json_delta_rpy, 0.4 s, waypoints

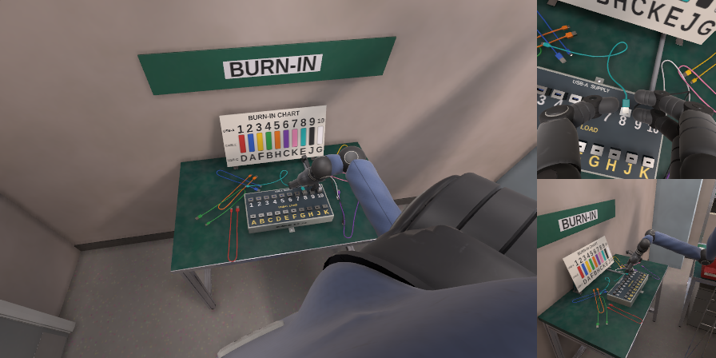R 583 -563 112, 44 -17 -88, -25 -97 6, 21, tips 0 -22 159, 15 21 160, -15 20 160. Base. Head -35 50. Camera 115 -53 951, 53 -36 -77, -57 -82 0

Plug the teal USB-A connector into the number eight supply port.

{"arm": {"position": {"x": -0.3, "y": 2.2, "z": -4.3}, "rotation": {"roll": 0.3, "pitch": 1.6, "yaw": 0.3}, "grip": 0.14, "thumb": {"thumb_x": 0.0, "thumb_y": 0.3, "thumb_z": 0.9}, "index": {"index_x": 0.0, "index_y": 0.2, "index_z": 0.0}, "middle": {"middle_x": 0.0, "middle_y": -0.4, "middle_z": 0.0}}, "base": {"forward": 0.1, "left": 0.0, "turn_left": 0.0}, "head": {"pan": 0.1, "tilt": -0.1}}
